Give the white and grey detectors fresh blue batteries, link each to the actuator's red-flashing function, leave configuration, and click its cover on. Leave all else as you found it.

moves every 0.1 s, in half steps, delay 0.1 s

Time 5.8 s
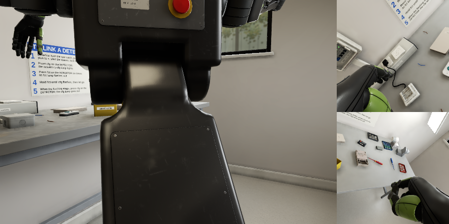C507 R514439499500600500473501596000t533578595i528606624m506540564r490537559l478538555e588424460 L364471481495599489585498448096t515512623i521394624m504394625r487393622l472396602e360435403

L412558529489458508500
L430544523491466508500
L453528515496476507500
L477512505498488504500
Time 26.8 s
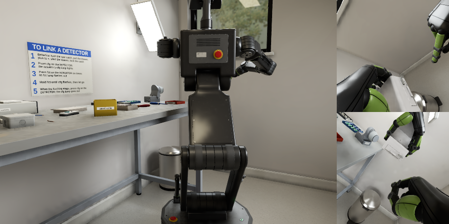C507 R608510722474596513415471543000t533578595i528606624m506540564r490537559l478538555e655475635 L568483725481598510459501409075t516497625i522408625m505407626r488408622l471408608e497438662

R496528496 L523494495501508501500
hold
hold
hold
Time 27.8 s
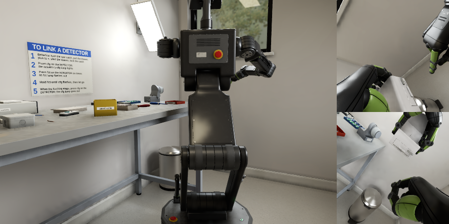C507 R608513722474596513415471543000t533578595i528606624m506540564r490537559l478538555e655477635 L571482725481598511456501410075t516497625i522408625m505407626r488408622l471408608e500438662

hold
B499501502
B496502509
B491505520
B486508531
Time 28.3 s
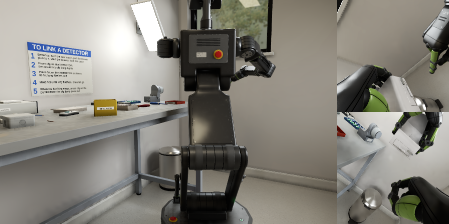C507 R606513723474596513414471542000t533578595i528606624m506540564r490537559l478538555e653477635 L569483725480597510457501410075t516497625i522408625m505407626r488407622l471408608e499438661

B482510540
B478512548
B475514556
B471515562
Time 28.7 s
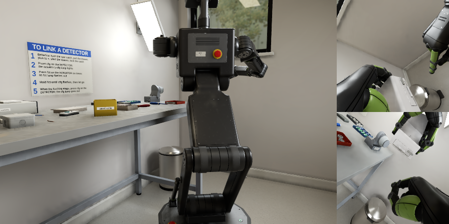C507 R579513720472596509409471530000t533578595i528606624m506540564r490537559l478538555e636477641 L542482717479597508470501405075t516497625i522408625m505407626r488407622l471408608e479438641

B469516568
B467517573
B465517576
B464517578
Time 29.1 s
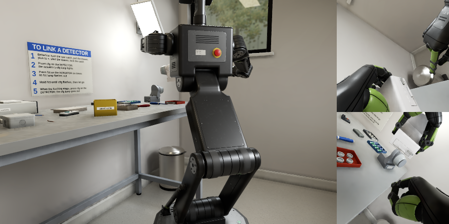C507 R539513709471596503405471509000t533578595i528606624m506540564r490537559l478538555e612477644 L504482698478598503491501400075t516497625i522408625m505407626r488407622l471408608e459438609

B464518579
B465518577
R500498497 B465518575
B467516571
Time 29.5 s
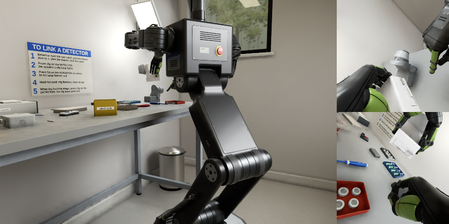C507 R504513690471596497405471489000t533578595i528606624m506540564r490537559l478538555e592477642 L472482672478598498512501401075t516497625i522408625m505407626r488407622l471408608e447438580

B470515566
B473514560
B476513552
B480511544
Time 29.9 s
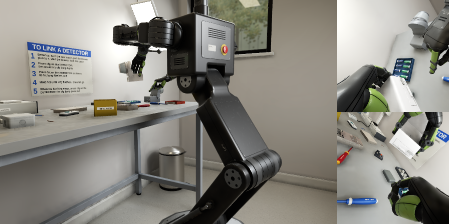C507 R474513664472596491409471470000t533578595i528606624m506540564r490537559l478538555e569477636 L446482640479598494532501405075t516497625i522408625m505407626r488407622l471408608e441438546

B485508535
B489506526
B493504515
L501496499499500501500 B497502506
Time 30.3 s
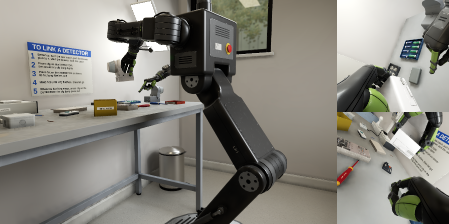C507 R460513648473596488413471460000t533578595i528606624m506540564r490537559l478538555e558477631 L435482621480598492543501410075t516497625i522408625m505407626r488407622l471408608e441438527

L501496499
hold
hold
hold
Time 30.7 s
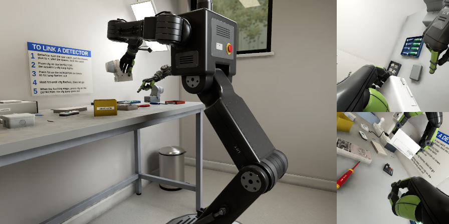C507 R459513647473596488414471459000t533578595i528606624m506540564r490537559l478538555e557477630 L434483620480597491544501410075t516497625i522408625m505407626r488407622l471408608e441438525

R500500494 L502498493t501454491l499499500
R502520496 L502522496
R501542499 L501550499
R500548500 L501582499500502500500
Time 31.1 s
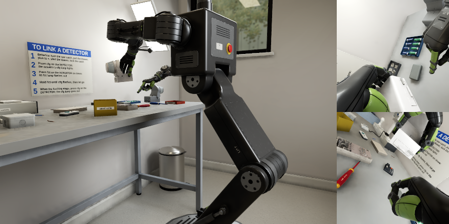C507 R459515647473596488414471459000t533578595i528606624m506540564r490537559l478538555e557478630 L434485619479597491544501410075t516497625i522408625m505407626r488407622l471407608e441439525

R500542497500502500500 L501602499t502454491l498496498
R502524496 L502608496499502501500e506554506
R502506496 L502600496e510550507
L502576496e511542509
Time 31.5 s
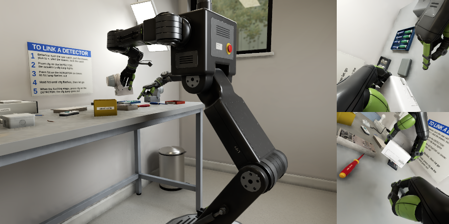C507 R459525647473596488413471460000t533578595i528606624m506540564r490537559l478538555e556481628 L434509620479597490542500409075t516497625i522408625m505407626r488407622l471406608e441453526

L502558496500500500500
L500536497
L502528496
L500518497e507528502
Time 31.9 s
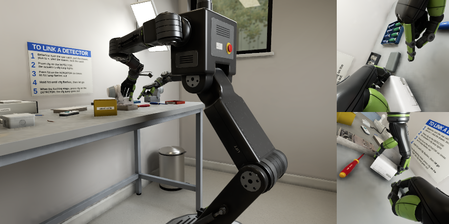C507 R459524647473596488413471460000t533578595i528606624m506540564r490537559l478538555e556481628 L434521620479597490542500409075t517497625i522408625m505407626r488407622l471406608e442458527

L502518496e507530502
L500514494
L500514494
hold
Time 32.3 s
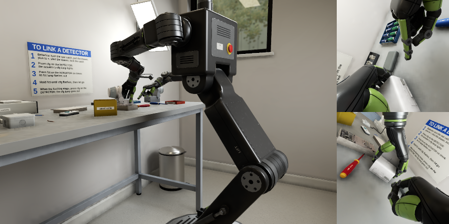C507 R459524647473596488413471460000t533578595i528606624m506540564r490537559l478538555e555482628 L434523620478597491542501409075t516498624i521408625m505408626r488408622l472405607e443462527

hold
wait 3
R499500499
hold
hold
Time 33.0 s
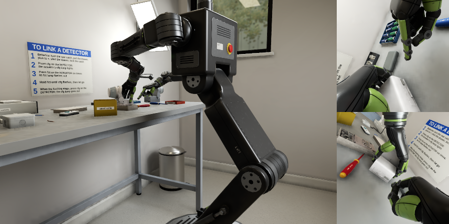C507 R459525647473596488413471460000t533578595i528606624m506540564r490537559l478538555e555482628 L434523620478597491543501409075t516498624i521408626m505408626r488408622l472405607e443462527

hold
R492514486500496500500
R485532473500492500500 Lr500507501l496498499
R482540467501490499500
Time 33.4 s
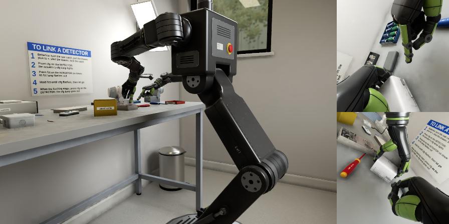C507 R458527645473596487414470458000t533578595i528606624m506540564r490537559l478538555e554482627 L434523620478597491543501410075t516498624i521408626m505408626r488408622l472405607e443462527

R481540468501492499500
R481532474500494500500
R482520481
R482510487i501503498
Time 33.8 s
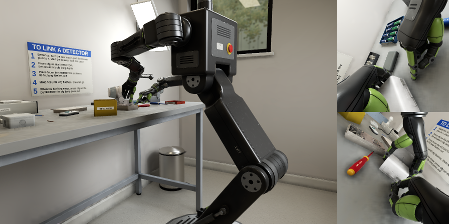C507 R453535639474596486417470453000t533578595i528607624m506540564r490537559l478538555e548486624 L434523620478597491542501409075t516498624i521408626m505408626r488408622l472405607e443462527

R483510488i501503498
R483508488i501503497
R483508488 Lt501453492r501506500l495498499
R489506491i500502497
